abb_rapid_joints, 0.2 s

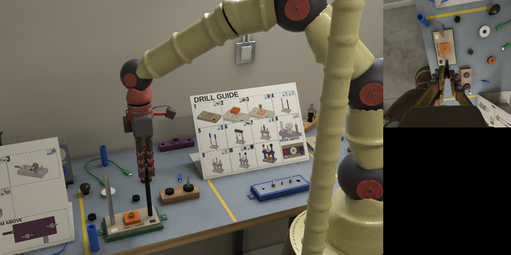R joints -50 8 26 87 0 59 -29, 395 438 187, 0 0 -100, 98 -18 0, 12. Torso joints 178. Base. Camera -503 656 765, 83 -33 -44, -39 -92 -3
MoveAbsJ [-50.3,7.6,26.3,86.9,-0.2,59.0,-29.3], vmax, fine, tool0;
g_MoveTo 11.6;
Set_torso [178.1];
Set_base [0.0,0.0,0.0];

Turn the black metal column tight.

MoveAbsJ [-50.3,7.6,26.3,86.9,-0.1,59.1,-0.9], vmax, fine, tool0;
g_MoveTo 6.8;
Set_base [0.1,0.1,0.0];
